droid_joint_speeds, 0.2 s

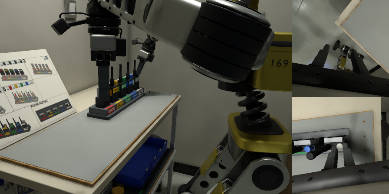R joints 116 83 -120 109 -98 67 30, 445 -414 942, 35 -1 -94, -4 -100 0, 15. L joints 101 77 -82 118 -78 106 62, 350 336 1039, 0 0 -100, 33 -94 0, 54. Torso joints 392. Base. Camera 165 825 1180, 18 -94 -28, -98 -20 4

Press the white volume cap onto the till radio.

[0.00, 0.00, 0.00, 0.00, 0.00, 0.00, 0.00, 1.00, 0.00, 0.00, 0.00, 0.00, 0.00, 0.00, 0.00, 0.51, 0.000, 0.000, 0.000, 0.00]
